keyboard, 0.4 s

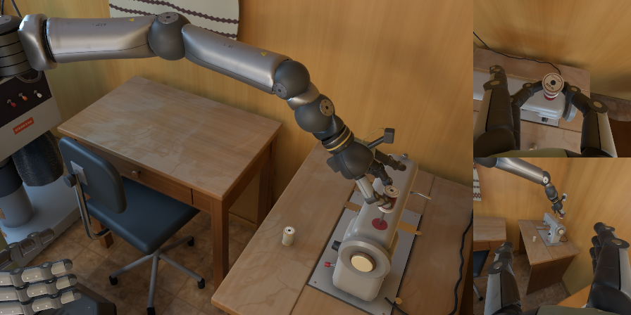R -257 504 366, 84 8 54, 54 -34 -77, 126, tips 0 -75 145, 23 74 147, 0 74 147, -23 74 147. L 315 619 608, 69 67 -28, -37 -1 -93, 23, tips 0 21 144, 23 -83 144, 0 -19 146, -23 -83 144. Camera 932, 1 65 76, 100 -1 0

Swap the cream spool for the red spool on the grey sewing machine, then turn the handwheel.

L> a1 f4 w1 x14
